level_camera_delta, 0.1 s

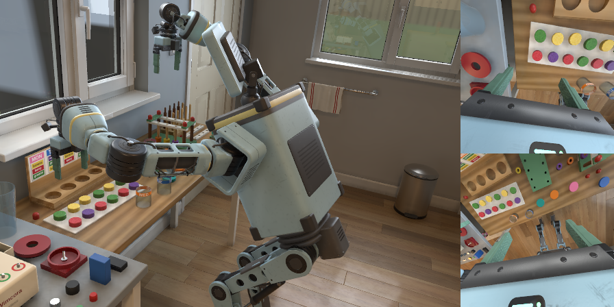R -217 349 1619, -2 100 -2, 53 3 85, 110. L -462 618 1219, -1 100 -1, 52 1 86, 93. Base. Camera 832, 3 39 92, 100 -9 0

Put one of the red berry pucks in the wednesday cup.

R500500500 L500550500501500500460
